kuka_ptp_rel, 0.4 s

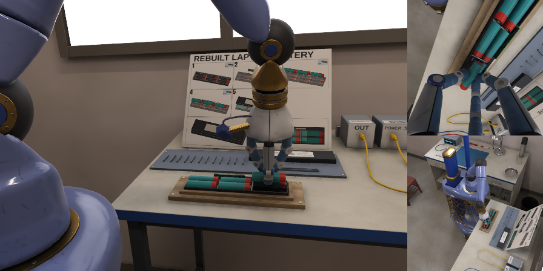R joints 26 29 -28 118 44 36 -90, 379 -297 53, 23 2 -97, 97 7 23, 9, tips 0 -23 147, 6 5 147, -6 5 146. Torso joints 477. Base. Camera -195 -334 315, 91 27 -31, 26 -96 -5

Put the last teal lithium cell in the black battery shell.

PTP_REL {A1 1.08, A2 1.00, A3 0.58, A4 -0.08, A5 1.22, A6 -0.45, A7 -0.73}
GRIP(0.0)
